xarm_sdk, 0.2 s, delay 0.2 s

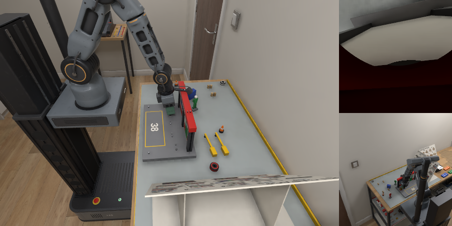R 415 -25 62, 17 0 -98, 4 -100 0, 41. Base. Camera 375 -661 609, 4 74 -67, 100 -5 1
arm.set_servo_cartesian([415.1, -25.1, 62.1, 179.8, -10.1, 2.4])
arm.set_gripper_position(369)
base.move(0.0, 0.0, 0.0)

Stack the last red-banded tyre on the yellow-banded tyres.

arm.set_servo_cartesian([407.7, -26.7, 106.6, 179.8, -10.0, 2.3])
base.move(0.1, 0.0, 0.0)
